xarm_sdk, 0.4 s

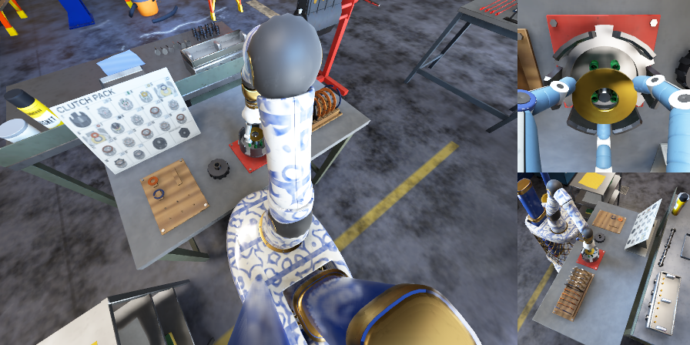R 445 -87 118, -1 1 -100, 39 92 0, 68, tips 0 -43 146, 39 22 147, -33 19 146. Base. Camera -3 122 689, 42 -21 -88, -45 -89 0
arm.set_servo_cartesian([444.8, -87.0, 118.4, 179.9, -0.9, 157.2])
arm.set_gripper_position(410)
arm.move_thumb(0.0, -43.1, 146.3)
arm.move_index(39.2, 22.1, 146.5)
arm.move_middle(-33.4, 19.3, 146.1)
base.move(0.0, 0.0, 0.0)

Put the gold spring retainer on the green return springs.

arm.set_servo_cartesian([445.7, -86.9, 90.9, 179.9, -1.1, 157.2])
arm.set_gripper_position(321)
arm.move_thumb(0.0, -29.8, 143.7)
arm.move_index(22.2, 10.1, 141.5)
arm.move_middle(-18.4, 13.3, 142.1)
base.move(-0.1, 0.1, 0.0)
